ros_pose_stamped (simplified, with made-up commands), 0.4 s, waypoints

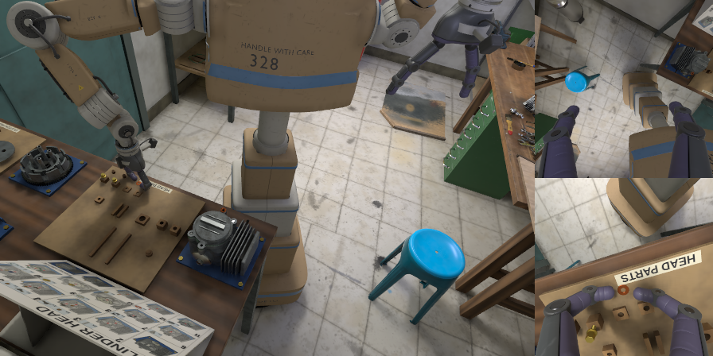R 165 -424 -2, 0 0 -100, 73 69 0, 23, tips 0 -20 130, 0 20 130. L 345 220 485, 0 0 -100, 0 -100 0, 126, tips 0 75 146, 0 -74 147. Base. Camera 841 -165 790, -66 14 -74, 9 99 10
right_pose: {position: {x: 0.1649, y: -0.4238, z: -0.0017}, orientation: {x: -0.395, y: -0.919, z: 0.000, w: 0.001}}
right_gripper: {position: 0.0234}
right_thumb: {thumb_x: 0.0000, thumb_y: -0.0202, thumb_z: 0.1296}
right_index: {index_x: 0.0000, index_y: 0.0198, index_z: 0.1302}
left_pose: {position: {x: 0.3448, y: 0.2197, z: 0.4853}, orientation: {x: -1.000, y: 0.000, z: 0.001, w: 0.001}}
left_gripper: {position: 0.1261}
left_thumb: {thumb_x: 0.0000, thumb_y: 0.0745, thumb_z: 0.1460}
left_index: {index_x: 0.0000, index_y: -0.0741, index_z: 0.1465}
base: {forward: 0.0000, left: 0.0000, turn_left: 0.000}

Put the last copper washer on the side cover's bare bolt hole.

right_pose: {position: {x: 0.1650, y: -0.4238, z: -0.0031}, orientation: {x: -0.395, y: -0.919, z: 0.000, w: 0.000}}
right_gripper: {position: 0.0152}
right_thumb: {thumb_x: 0.0000, thumb_y: -0.0154, thumb_z: 0.1306}
right_index: {index_x: 0.0000, index_y: 0.0157, index_z: 0.1311}
left_pose: {position: {x: 0.3449, y: 0.2197, z: 0.4852}, orientation: {x: -1.000, y: 0.000, z: 0.002, w: 0.001}}
